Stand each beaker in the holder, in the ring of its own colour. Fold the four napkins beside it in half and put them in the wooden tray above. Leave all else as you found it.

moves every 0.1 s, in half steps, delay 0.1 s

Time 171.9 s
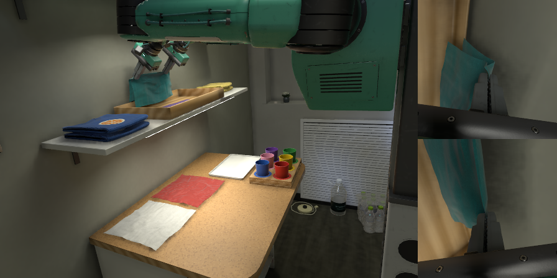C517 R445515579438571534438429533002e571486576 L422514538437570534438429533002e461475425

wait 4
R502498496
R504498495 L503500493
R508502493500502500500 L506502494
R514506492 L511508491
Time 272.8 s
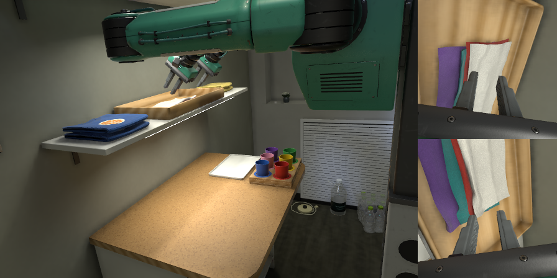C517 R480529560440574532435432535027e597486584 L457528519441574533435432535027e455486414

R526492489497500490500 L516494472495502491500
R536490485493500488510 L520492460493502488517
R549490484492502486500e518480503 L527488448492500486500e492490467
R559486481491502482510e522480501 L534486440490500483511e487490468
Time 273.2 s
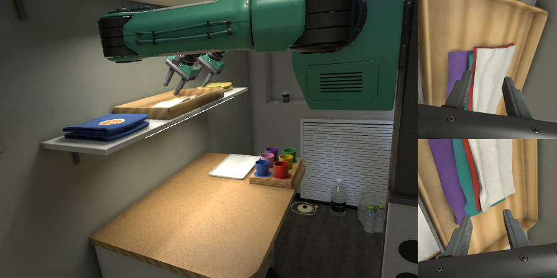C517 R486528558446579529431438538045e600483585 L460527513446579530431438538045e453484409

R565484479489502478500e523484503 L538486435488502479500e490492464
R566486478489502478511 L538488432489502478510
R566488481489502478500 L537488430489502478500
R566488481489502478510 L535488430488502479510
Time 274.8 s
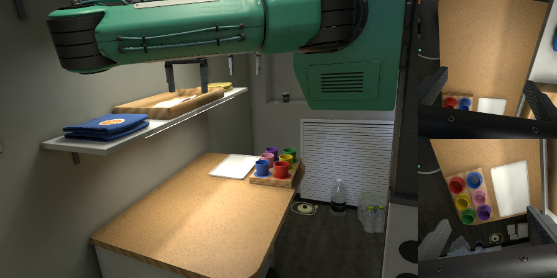C517 R534525550498600501414497551108e622479585 L481524456498600502414497552108e449488370

L503498489498500497500
R503498498
hold
hold
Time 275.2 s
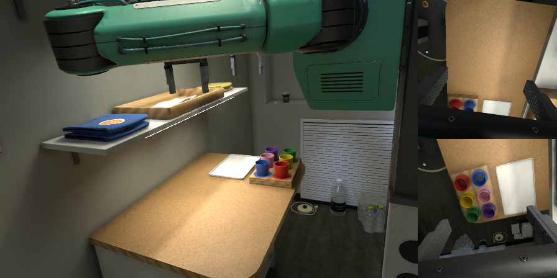C517 R536524550499600500414499551108e623479585 L481524455500600500415500552108e449488369

hold
hold
L503500498
hold
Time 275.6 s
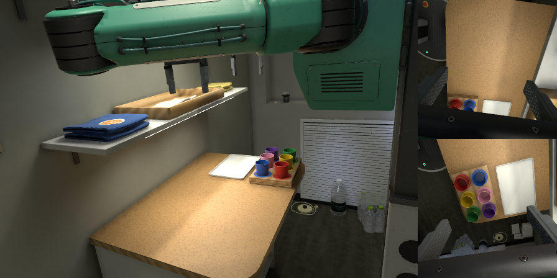C517 R536525550499600500414499551108e623479585 L481524455500600500415500552108e449488369

L502500499
hold
hold
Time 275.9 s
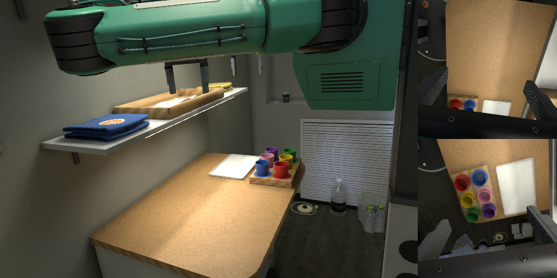C517 R536525550499600500414499551108e623479585 L481525455500600500415500552108e449488369

hold
hold
hold
hold
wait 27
done
